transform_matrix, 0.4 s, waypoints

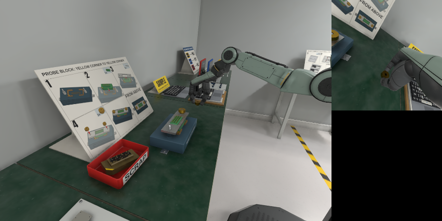R 563 -25 59, 0 -1 -100, 99 10 0, 12, tips 20 35 148, 21 78 150, 8 53 81, -13 49 73. Camera 206 703 353, 56 -72 -40, -78 -62 3
matrix: -0.103 0.995 0.003 0.563 0.995 0.103 -0.008 -0.025 -0.008 0.002 -1.000 0.059; gripper: 0.012; thumb: 0.020 0.035 0.148; index: 0.021 0.078 0.150; middle: 0.008 0.053 0.081; ring: -0.013 0.049 0.073

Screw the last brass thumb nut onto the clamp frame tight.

matrix: -0.363 0.932 0.001 0.546 0.932 0.363 0.002 0.059 0.002 0.001 -1.000 0.098; gripper: 0.000; thumb: 0.021 0.047 0.145; index: 0.023 0.064 0.147; middle: 0.008 0.054 0.076; ring: -0.013 0.050 0.068
